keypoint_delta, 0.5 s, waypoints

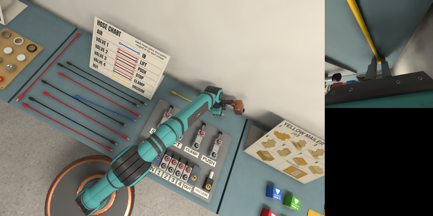R 537 945 294, 60 77 -22, 34 0 94, 14. Base. Camera 961, 16 94 31, 99 -17 0

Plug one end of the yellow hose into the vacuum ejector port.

R438310476495510520488507494 B500500500
